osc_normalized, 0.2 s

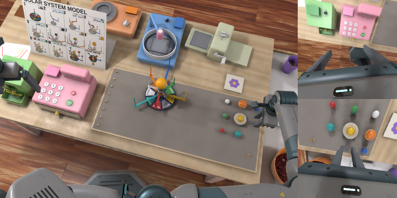R 404 -732 51, 0 0 -100, 96 -27 0, 32. L 493 246 305, 0 0 -100, 0 -100 0, 128. Base. Camera 83 -232 1177, 37 -1 -93, -4 -100 -1

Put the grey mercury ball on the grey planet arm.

[0.001, -0.001, -0.078, 0.000, 0.000, 0.000, 0.50, 0.000, 0.000, 0.000, 0.000, 0.000, 0.000, -1.00, 0.000, 0.000, 0.000]
